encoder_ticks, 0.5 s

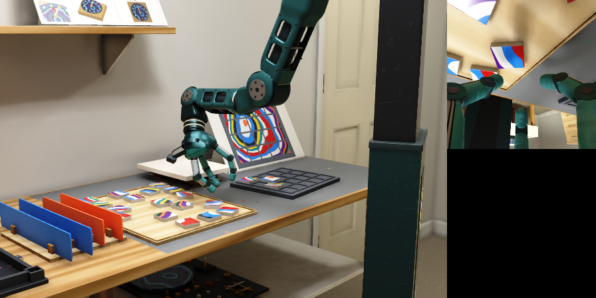R joints 21 18 69 27 -108 102, 362 -94 75, -48 -9 -87, -28 -93 25, 56, tips 0 -36 153, 31 18 153, -32 19 152. Torso joints 823. Base. Camera -217 1375 479, 35 -92 -19, -93 -36 0
2283,2252,2832,2356,816,3210,56,0,-36,153,31,18,153,-32,19,152,823,0,0,2048

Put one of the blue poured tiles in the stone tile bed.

2249,2240,2820,2357,845,3192,56,0,-36,153,31,19,152,-33,19,152,823,0,0,2048
